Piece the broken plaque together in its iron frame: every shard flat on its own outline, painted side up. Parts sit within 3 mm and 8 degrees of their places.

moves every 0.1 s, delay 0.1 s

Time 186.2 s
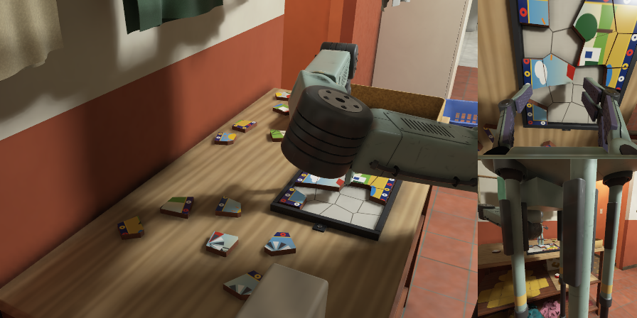C528 R543628471501600500593500463086e530565380

R435501476499485501500
R435500476499485501500
R437500477500485501500
R436500477500485501500
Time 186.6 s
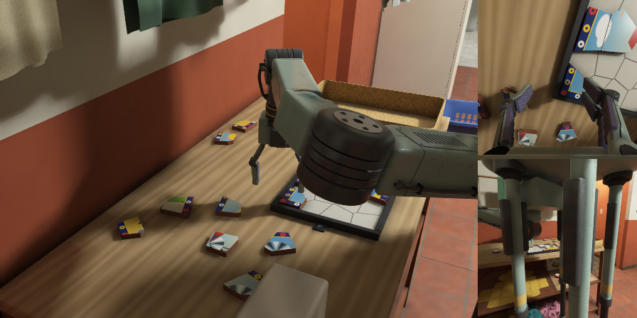C528 R516628461500600500599500485086e533567371

R436501477500485501500
R435500477500484501500
R436500478499485501500
R437500478499485501500
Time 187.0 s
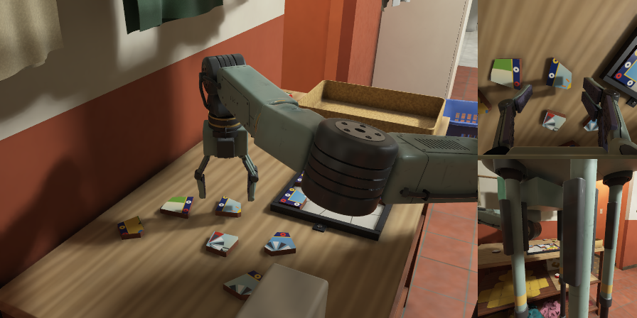C528 R489628450501600500600499508086e532569372

R437502478500485501500
R437505478500485501500
R440509480500486501500
R451513484499489501500
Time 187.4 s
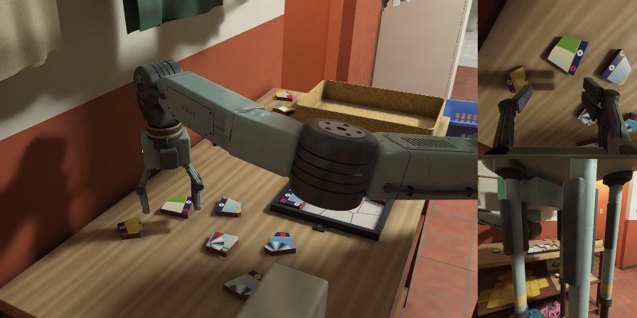C528 R462629440501600500596499529086e528573382

R466515489499492502500
R482513496
R492509500
R499505503500500501500
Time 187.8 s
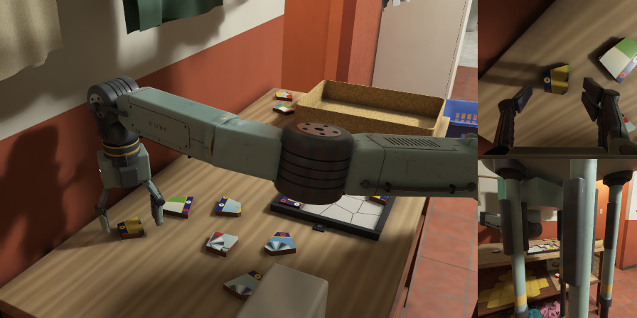C528 R449634436500600500592500539086e525576387

hold
R500500501
hold
R500500501500500500460
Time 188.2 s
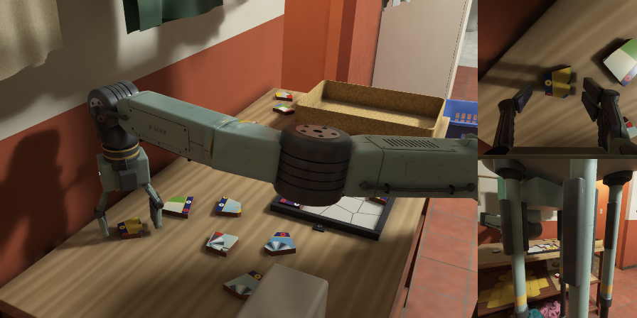C528 R449635436500600500592500539086e525576387

R500500501500500500460
R500500500500500500460
R500500500500500500460
hold
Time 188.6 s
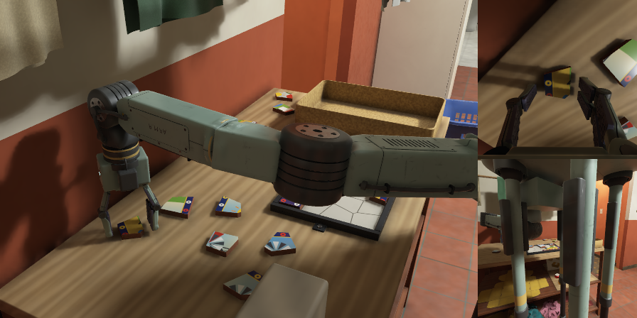C528 R449635436500600500592500539064e525576387

hold
hold
hold
hold
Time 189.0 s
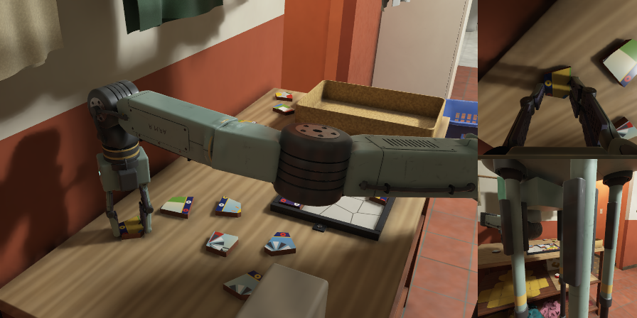C528 R449635436500600500592500539044e525576388

hold
R500499500500500500494
R500494500
R502488499500499500500
R509481494500493500500
